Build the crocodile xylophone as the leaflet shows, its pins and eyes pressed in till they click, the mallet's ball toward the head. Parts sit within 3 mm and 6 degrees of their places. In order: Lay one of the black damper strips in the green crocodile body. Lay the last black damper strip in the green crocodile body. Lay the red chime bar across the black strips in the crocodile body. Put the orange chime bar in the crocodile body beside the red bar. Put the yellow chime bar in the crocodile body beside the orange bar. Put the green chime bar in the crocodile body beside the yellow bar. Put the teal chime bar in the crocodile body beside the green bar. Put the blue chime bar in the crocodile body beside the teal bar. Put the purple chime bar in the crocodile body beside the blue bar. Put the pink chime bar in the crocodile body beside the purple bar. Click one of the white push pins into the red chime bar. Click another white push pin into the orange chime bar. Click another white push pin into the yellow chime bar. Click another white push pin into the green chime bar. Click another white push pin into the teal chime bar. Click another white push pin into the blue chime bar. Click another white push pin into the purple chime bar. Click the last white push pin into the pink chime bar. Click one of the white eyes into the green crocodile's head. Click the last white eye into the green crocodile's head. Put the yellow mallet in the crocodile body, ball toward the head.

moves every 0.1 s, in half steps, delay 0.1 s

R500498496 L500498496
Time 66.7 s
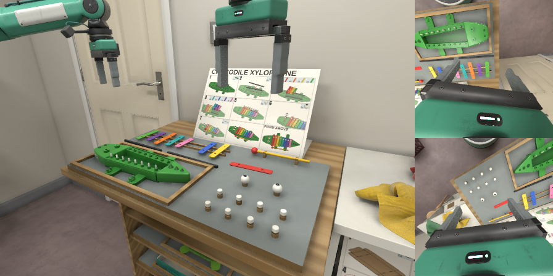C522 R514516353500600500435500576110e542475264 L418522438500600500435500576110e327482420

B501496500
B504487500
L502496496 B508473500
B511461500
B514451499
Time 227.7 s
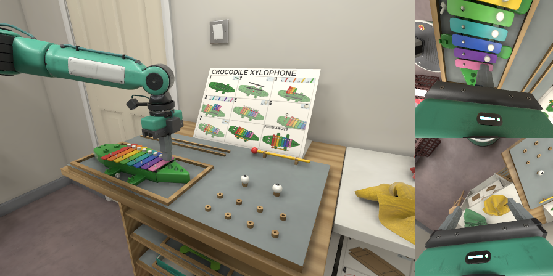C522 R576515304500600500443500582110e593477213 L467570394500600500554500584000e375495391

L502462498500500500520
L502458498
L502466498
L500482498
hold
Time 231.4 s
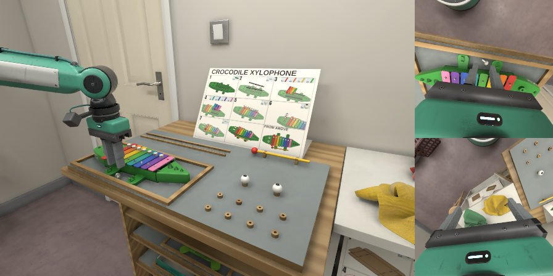C522 R576515304500600500443500582110e593477213 L434569387501600500416500554028e343495370

L498510500
L498508498
L498508498
L500510498
L500510498
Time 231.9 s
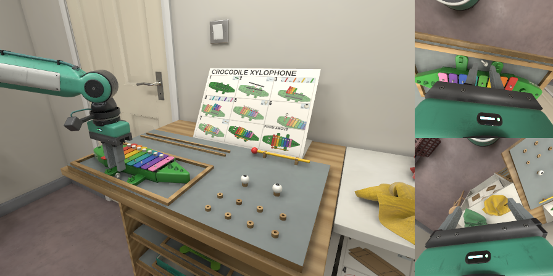C522 R576515304500600500443500582110e593477213 L434572387501600500416500554028e344495370

L500510496
L500510496
L500510498
L500508498
L500506498
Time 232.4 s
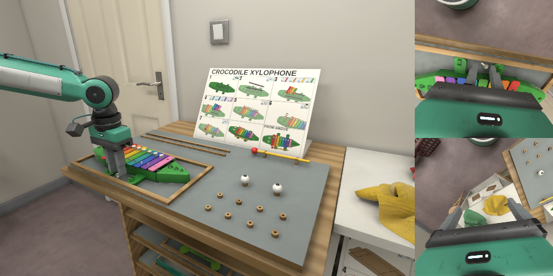C522 R576515304500600500443500582110e593477213 L434576387500600500416500554028e345495371

L500504498
L504502496
L506500494
L500498498
L498498500500500500500
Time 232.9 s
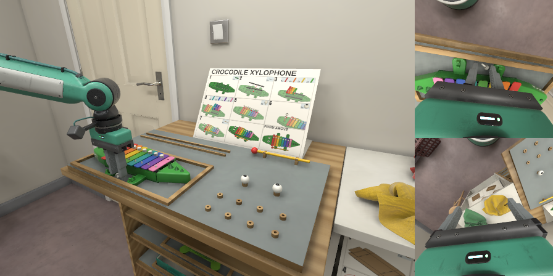C522 R576515304500600500443500582110e593477213 L434577387500600500416500554029e345495372

hold
hold
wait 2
L500500496
L500500496504500506500
L500502496510500514500
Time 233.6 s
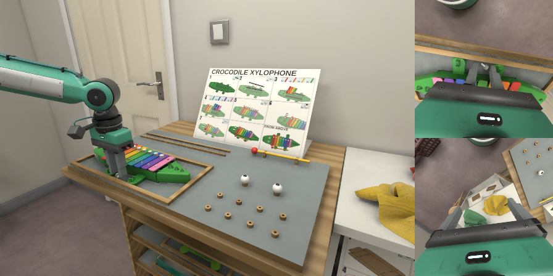C522 R576515304500600500443500582110e592477213 L434577387500600501416499554028e345495372

L500504498513500520500
L502504498513500520500
L504504496508500514500
L506502494
L506502492
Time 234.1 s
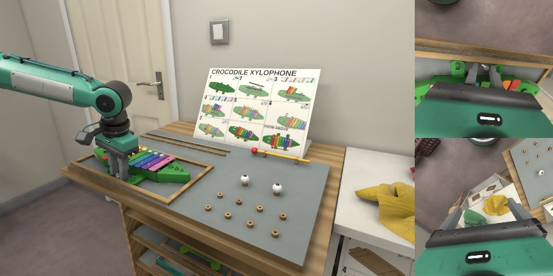C522 R576515304500600500443500582110e593477213 L434578387485598510417482553029e352496378

L506502492
L500498498500500500500
hold
hold
hold
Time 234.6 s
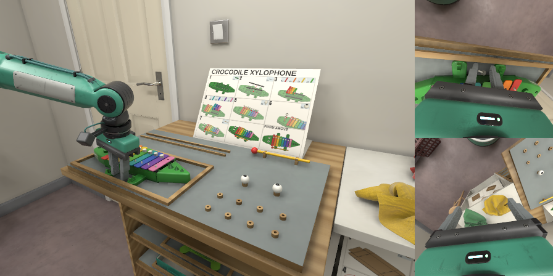C522 R576515304500600500443500582110e592477213 L435578387485598510417482553028e353496379

hold
hold
hold
hold
hold
L502496496498500496500
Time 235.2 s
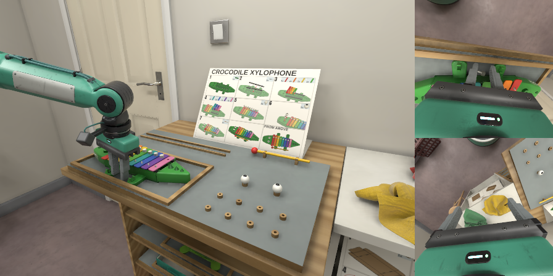C522 R576515304500600500443500582110e593477213 L435578387485598510417482553028e353496378

L504496496496500492500
L506498498499502484500
L506500500503502476500
L504500502505502474500
L504500504507500476500
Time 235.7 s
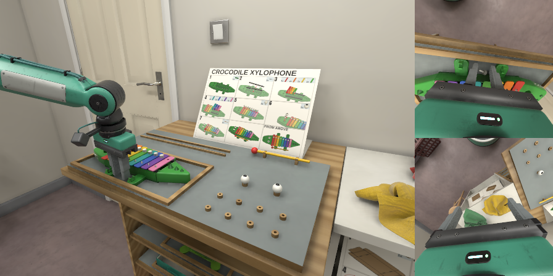C522 R576515304500600500443500582110e593477213 L436578387499600510416494554028e349496375

L506500506507500484500
L506500506508500490500
hold
hold
hold
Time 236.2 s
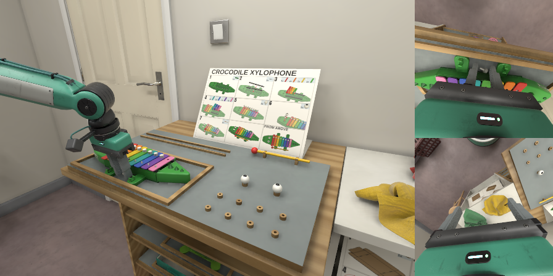C522 R576515304500600500443500582110e593477213 L437578389510598515416500554028e343495370

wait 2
L500498498502500500496
hold
L500500498500500500496
hold
L500498496500500500496
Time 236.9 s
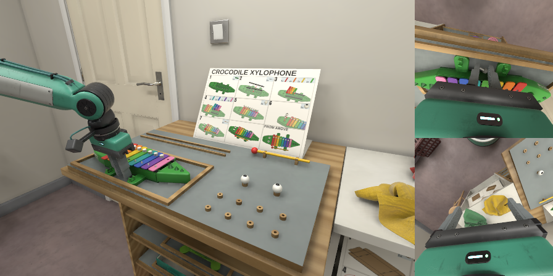C522 R576515304500600500443500582110e593477213 L437578389510598515416500554020e343495370

hold
hold
hold
L498488494500500500506
L494478490
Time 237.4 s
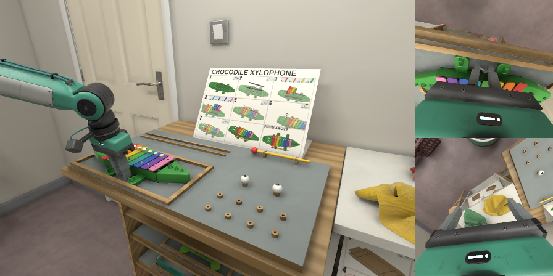C522 R576515304500600500443500582110e593477213 L437578389510598515416500554020e343495370

L494474488
L494474488
L496472490
L500470492
L506462494500506500500
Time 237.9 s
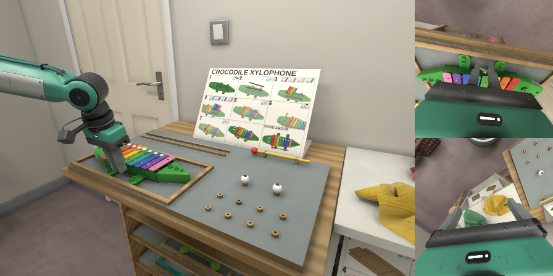C522 R576515304500600500443500582110e593477213 L436572386510598515416500554020e340494367

L520456493500512500500
L548462488500522500500
L576474485500534500500
L589488483500540502500
L593496481500540500500
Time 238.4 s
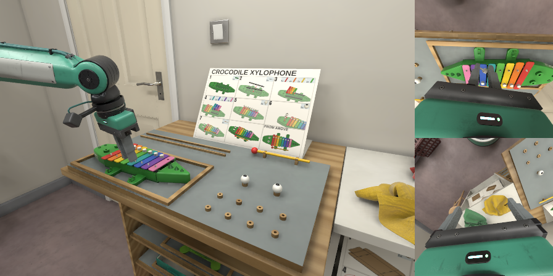C522 R576515304500600500443500582110e592477213 L447563384512598513428500570020e346495373

L593498481500540500500
L589498481502540498500e588500559
L591498479502540498500
L589496481500540500500
L591500481500540500500
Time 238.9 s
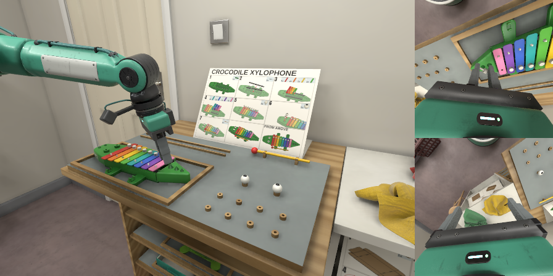C522 R576515304500600500443500582110e593477213 L472563379516598508458499591020e369496388

L591502481500540500500
L587510481500538500500
L583520483500540498500
L568542486502540498500
L546558488502540498500e558522508
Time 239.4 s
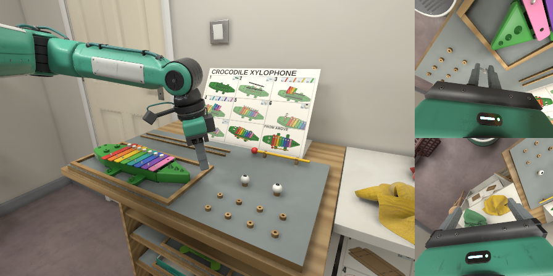C522 R576515304500600500443500582110e593477213 L495567374517599501494500600019e394497397

L522556493500538498500e532514505
L504544496500536500500e518514501
L498522496500524500500e508512500
hold
hold
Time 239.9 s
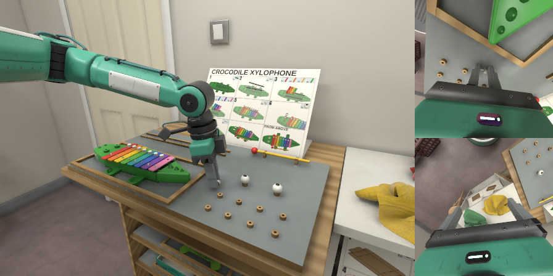C522 R576515304500600500443500582110e592477213 L500578373517598496522500597020e402501398

hold
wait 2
L498498500
L496498500
hold
hold
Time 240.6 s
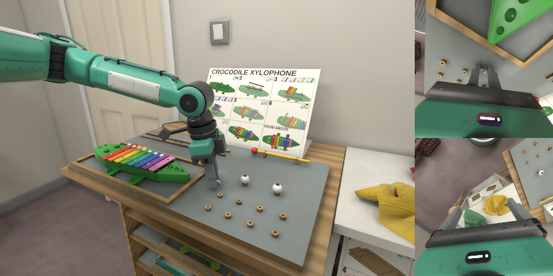C522 R576515304500600500443500582110e593477213 L499578373517598496522500598020e402501398

hold
L500498498500500500510
L500498498500500500509
hold
hold
L498492498
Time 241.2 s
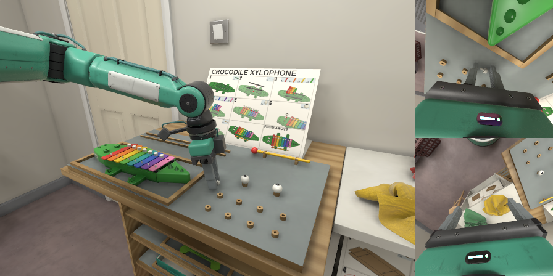C522 R576515304500600500443500582110e593477213 L499578373517598496522500598029e402501398

L498480498
L498474498502496504500
L498476500502486512500
L498480500503478518493
L498482502503472522500
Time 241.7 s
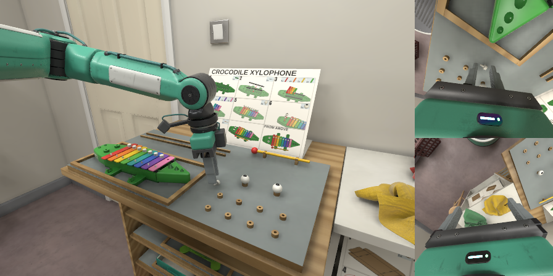C522 R576515304500600500443500582110e593477213 L499574374512599498516500599029e403500398

L498484504503470526500
L498484506501468526500
L500488506499468526500e550488502
L500490506497470526500e552490500
Re500500502 L502490508495470526500e550494498
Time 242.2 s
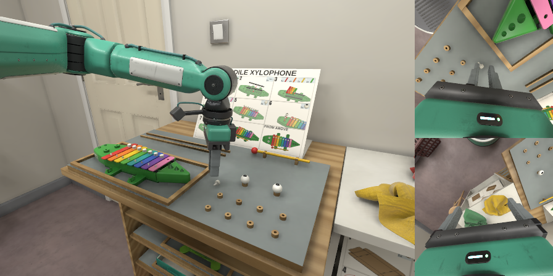C522 R576515304500600500443500582110e593477213 L499570375489599499488500599022e414497399

L502492508495470524500
L502494506495470524500
L504496506493470524500
L506498506491470522500
L506498506489468522500
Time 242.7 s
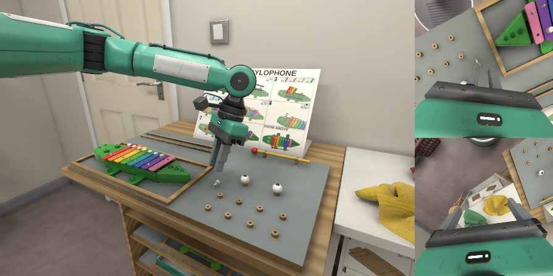C522 R576515304500600500443500582110e593477213 L500569377469594487461499592022e425497398

L504496504487468522500
L504498504487470520500
L506500504487470518500
L506502502485470519500
L506504500483470519500e528518493
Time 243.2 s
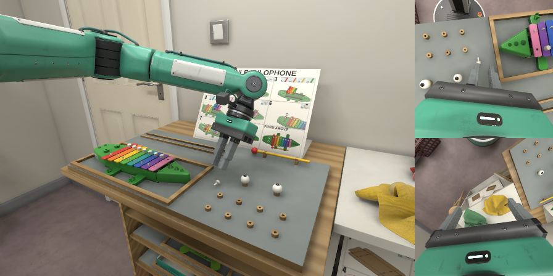C522 R576515304500600500443500582110e593477213 L502569379458584465436500577022e433500397

L506506500483470519500
L504508498483470517500
L502510494480468515500
L500508494484476511500
L500502496492488506500
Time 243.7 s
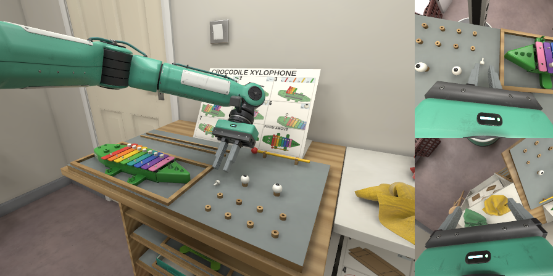C522 R576515304500600500443500582110e593477213 L503571378459569441418500557022e437506395

hold
hold
hold
L496500490500508498500
L493504482500514498500
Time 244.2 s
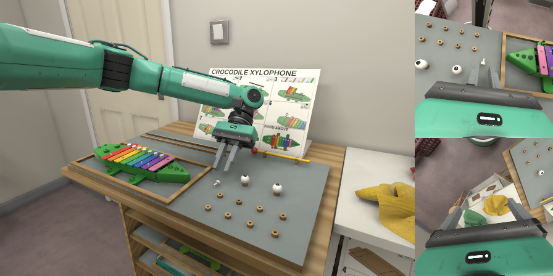C522 R576515304500600500443500582110e593477213 L504572378459568439416500555022e437508395

L495508484
L498510492500504500500
L494514492
L490516486
L490512486e500502500
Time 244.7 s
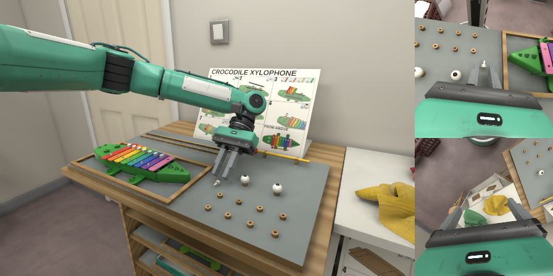C522 R576515304500600500443500582110e593477213 L502575375456568441420500560022e438509395

L492510488
L494506492
L496502494
L498500496
hold
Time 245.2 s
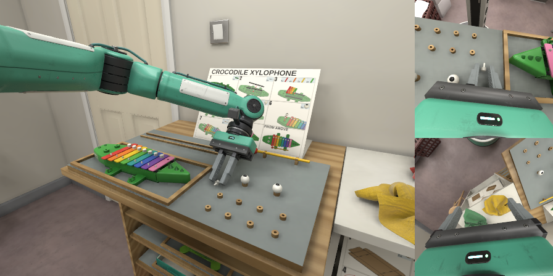C522 R576515304500600500443500582110e592477213 L501577373456568441420500560021e436509395

L498498498500500500478
hold
hold
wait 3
L500486498
L500474498504498498500
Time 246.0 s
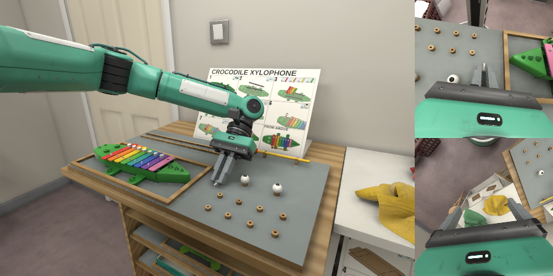C522 R576515304500600500443500582110e592477213 L501577373456568441420500560011e436509395

L500464500514494492500
L498462502523490483500
L496462504527488481500
L492462506529488481500
L488466508529488481500e448460508
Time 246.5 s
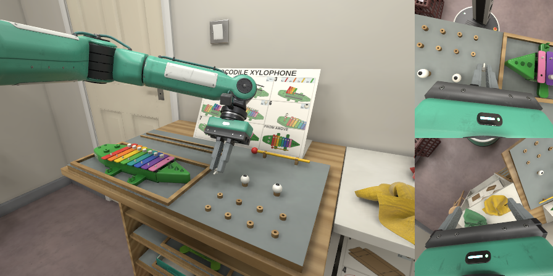C522 R576515304500600500443500582110e593477213 L500568374468581451416500554011e427503397

L482468511529488481500e444464504
L476470513529488483500
L470476515531488483500
L466486515532490485500
L467484517532490487500
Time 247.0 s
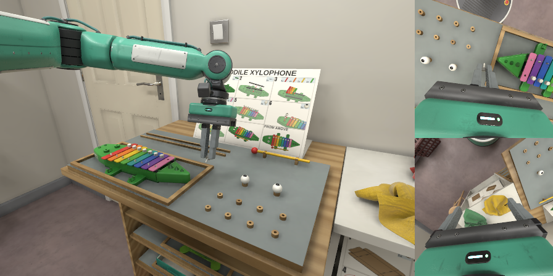C522 R576515304500600500443500582110e593476213 L495561378488596474410501545011e411494399

L465488517532488487500
L463492517534488487500
L461496517534488487500
L461496517534488487500
L461496519534488489500
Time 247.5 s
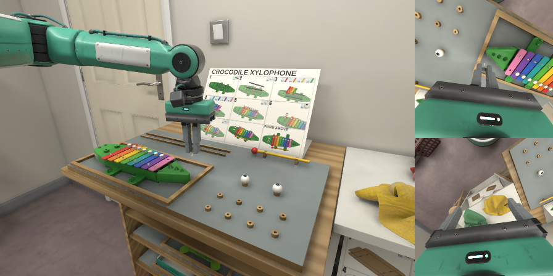C522 R576515304500600500443500582110e593476213 L485560383501600503406500535011e394492397

L463496519534488491500
L461496517534488491500
L461498517534488491500
L459500517536488493500
L461504517536488493500
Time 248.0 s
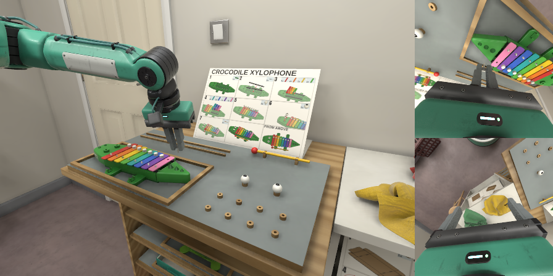C522 R576515304500600500443500582110e593476213 L475559389509594534403500524011e381493393

L464510515534490493500
L468516515534488495500
L480522511536488497500e522514509
L492522506534490497500e537514515
L500512502522494497500e530512511
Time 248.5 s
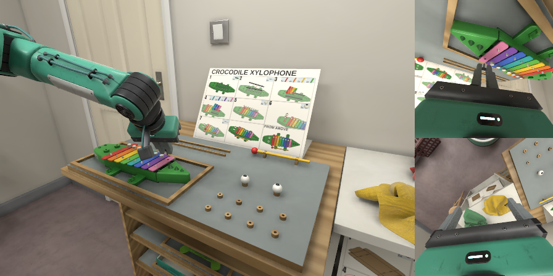C522 R576515304500600500443500582110e593477213 L467564394508578562401500514011e378496392

Le514502506
hold
hold
L498500498
L498502500
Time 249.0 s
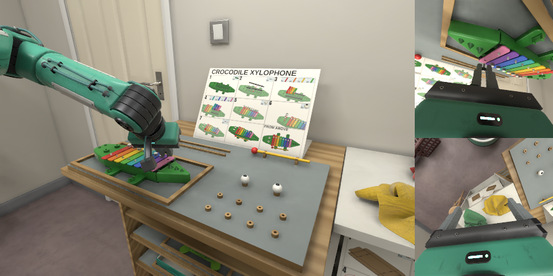C522 R576515304500600500443500582110e593477213 L467565394508574567401500512011e381497393

L498504500502498498500
L498504498
L498506498
L500506498
L500506498
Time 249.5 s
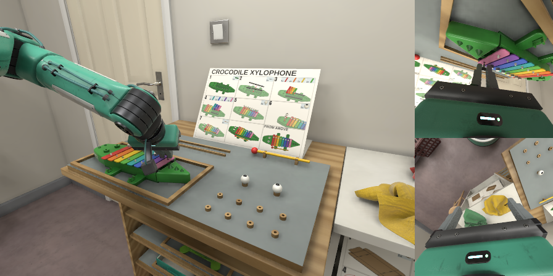C522 R576515304500600500443500582110e592477213 L467567394508573568401501511011e381498393

L500506498
L498506498
hold
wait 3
L500500496
hold
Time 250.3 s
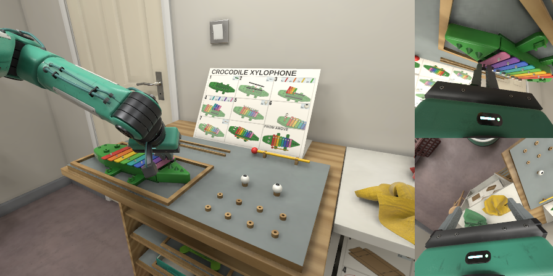C522 R576515304500600500443500582110e593477213 L467568394508573568401501511011e382498393

hold
L500500496496500502500
L500498496492500502500
L500498496488500500500
L500498498486502500500
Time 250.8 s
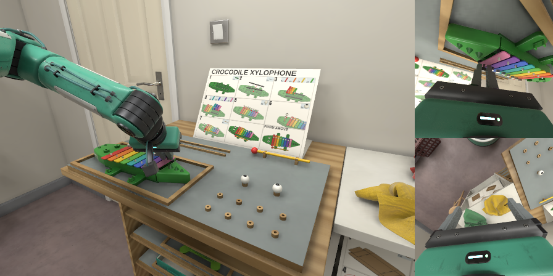C522 R576515304500600500443500582110e593477213 L467568394507575566401500511011e382498393

L500498498486502500500
L500500496492500500500
hold
L500502496
hold
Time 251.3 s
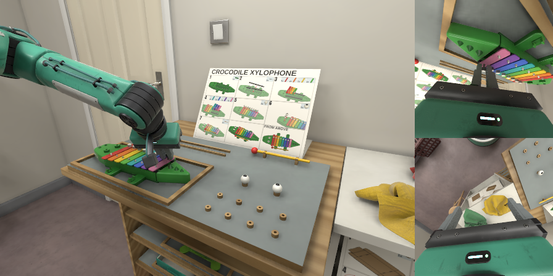C522 R576515304500600500443500582110e592477213 L468568394507580560401501511011e380497393

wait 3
L500498496
hold
L498498494
hold
L498500494
L500502496
L500504496
hold
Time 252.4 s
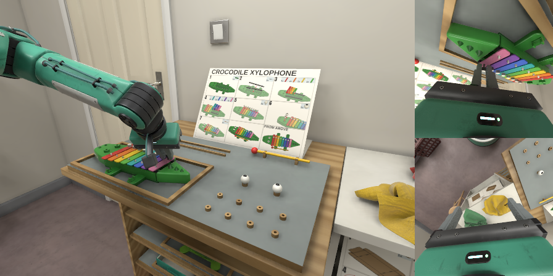C522 R576515304500600500443500582110e592477213 L467568394507579560401501511011e379497393

hold
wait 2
L498498496
hold
L500498494
hold
